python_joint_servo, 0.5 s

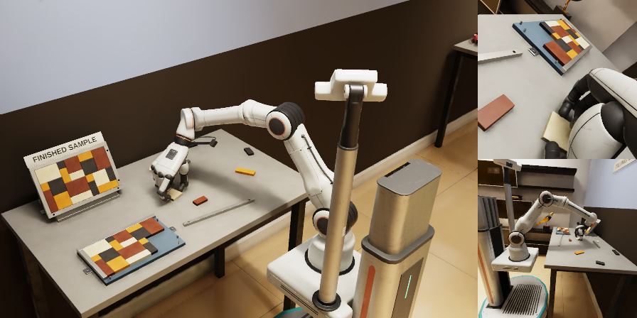R joints -13 30 82 15 88 -132, 596 266 852, -1 4 -100, -25 97 4, 28, tips 23 31 157, 24 99 156, 9 62 99, -14 58 88, -30 56 80. Torso joints 350. Base. Camera -754 1153 1982, 64 -57 -52, -66 -75 2
arm.servo_j([-0.219, 0.524, 1.434, 0.269, 1.540, -2.302])
arm.gripper.move(0.028)
arm.move_thumb(0.023, 0.031, 0.157)
arm.move_index(0.024, 0.099, 0.156)
arm.move_middle(0.009, 0.062, 0.099)
arm.move_ring(-0.014, 0.058, 0.088)
arm.move_little(-0.030, 0.056, 0.080)
torso.move(0.350)
base.move(0.000, 0.000, 0.000)

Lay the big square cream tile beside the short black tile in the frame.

arm.servo_j([-0.219, 0.515, 1.423, 0.256, 1.558, -2.295])
arm.gripper.move(0.035)
arm.move_thumb(0.020, 0.027, 0.166)
arm.move_index(0.021, 0.106, 0.166)
arm.move_middle(0.009, 0.062, 0.101)
arm.move_ring(-0.014, 0.058, 0.090)
arm.move_little(-0.030, 0.056, 0.081)
